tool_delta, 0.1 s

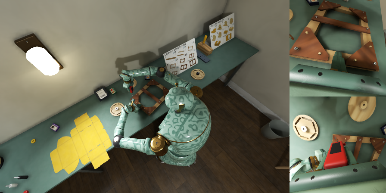R -228 1012 694, -1 100 1, 43 -1 90, 42. L -154 1186 602, 52 65 55, 72 1 -70, 0. Base. Camera 1999, -8 86 51, 100 9 0

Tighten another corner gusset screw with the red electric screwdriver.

R504487500500500500490 L497501502500499500500 B500500500
